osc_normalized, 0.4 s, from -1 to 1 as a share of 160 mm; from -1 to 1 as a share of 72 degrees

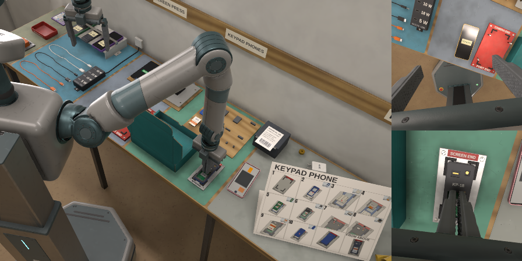R 224 -604 35, 0 0 -100, -47 -88 0, 5. L 517 -66 348, 0 0 -100, 0 -100 0, 128. Base. Camera -593 -632 1279, 63 7 -77, 16 -99 5

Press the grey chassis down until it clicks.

[0.009, 0.004, -0.096, 0.000, 0.000, 0.000, 0.89, -0.007, 0.010, 0.004, -0.002, -0.001, 0.000, -1.00, -0.001, 0.000, -0.001]
